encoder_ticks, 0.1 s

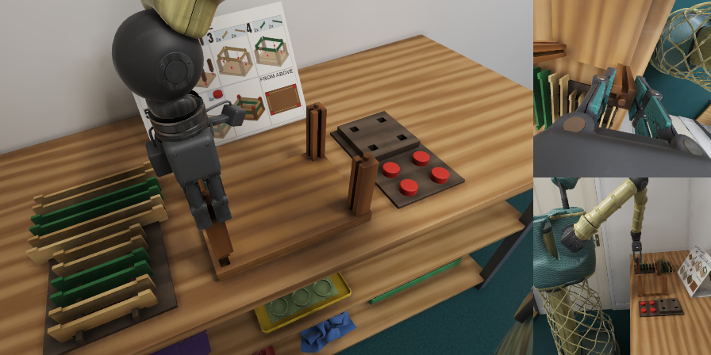R joints 128 3 40 121 113 35 12, 544 63 985, 0 0 -100, -97 25 0, 31. Torso joints 754. Base. Camera 213 162 1361, 60 -37 -71, -60 -79 -9
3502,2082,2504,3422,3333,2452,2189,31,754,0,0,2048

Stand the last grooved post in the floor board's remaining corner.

3487,2067,2494,3414,3317,2437,2204,0,754,0,0,2048
